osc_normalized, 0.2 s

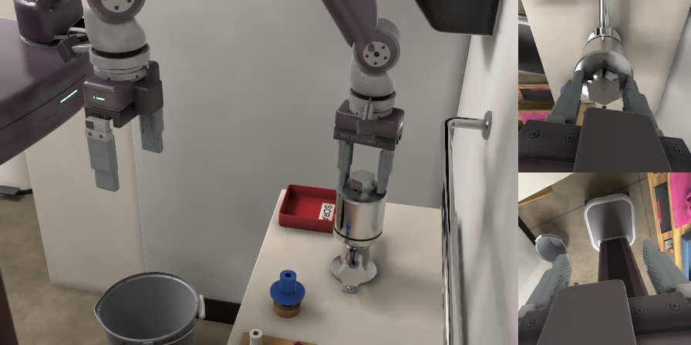R 287 13 318, 0 0 -100, 0 -100 0, 94. L 523 299 188, 0 0 -100, 100 0 0, 52. Camera 731 -605 758, -34 78 -52, 92 40 1

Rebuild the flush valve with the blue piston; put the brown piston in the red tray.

[0.000, 0.000, 0.000, 0.000, 0.000, 0.000, -1.00, -0.005, 0.002, -0.003, 0.012, 0.007, -0.660, -0.11]
